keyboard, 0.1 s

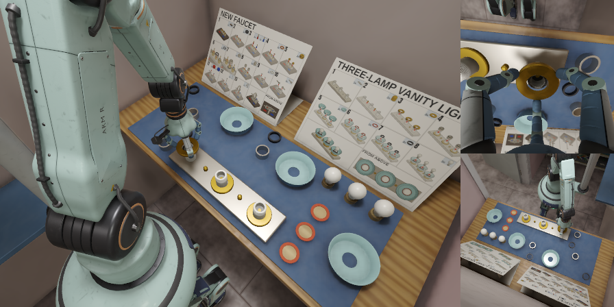R -171 633 475, 0 100 -1, -37 1 93, 70, tips 0 -42 146, 37 21 146, -38 21 146. Base. Camera 743, -4 82 57, 100 4 0

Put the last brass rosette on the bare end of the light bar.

> f7 x15
